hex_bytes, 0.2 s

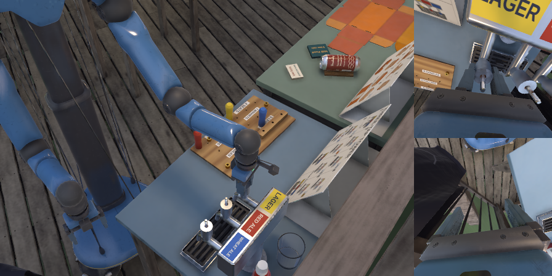R -425 1191 637, 0 100 0, 84 0 54, 94. L 84 1113 749, 0 100 0, -55 0 -83, 37. Base. Camera 1341, -3 76 65, 100 4 0

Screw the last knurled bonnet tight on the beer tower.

800800800800800800000800800800800800800732800800800
